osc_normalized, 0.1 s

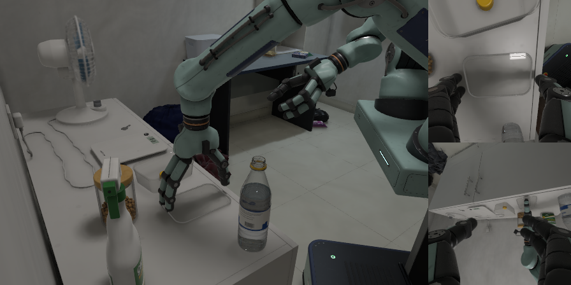R 477 60 202, 77 28 -57, -34 94 0, 92, tips 0 -58 176, 15 56 178, -15 56 178. L 669 316 44, 0 0 -100, -71 -70 0, 151, tips 0 86 177, 15 -87 178, -15 -87 178. Camera 511 961 510, 16 -88 -45, -98 -18 1

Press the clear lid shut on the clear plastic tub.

[0.000, 0.000, 0.000, 0.000, 0.000, 0.000, -0.21, 0.000, 0.000, 0.000, 0.000, 0.000, 0.000, 0.000, 0.000, 0.000, 0.007, 0.003, -0.013, 0.000, 0.000, 0.000, -1.00, 0.000, 0.014, -0.004, 0.000, -0.007, -0.001, 0.000, -0.011, -0.002]
